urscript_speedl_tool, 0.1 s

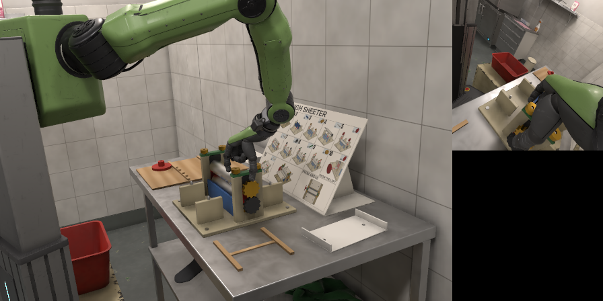R 13 366 1035, -10 99 2, -71 -9 70, 47, tips 15 4 125, 15 89 125, 6 44 74, -10 40 66. Base. Camera 533, -2 28 96, 100 6 0

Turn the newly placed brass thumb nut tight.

speedl(in_tool([-0.020, -0.016, -0.004, 0.03, -0.06, -0.01]), a=5)
rq_move(131)
set_thumb([0.000, 0.000, 0.000])
set_index([0.000, 0.000, 0.000])
set_middle([0.000, 0.000, 0.000])
set_ring([0.000, 0.000, 0.000])
set_base([0.000, 0.000, 0.00])
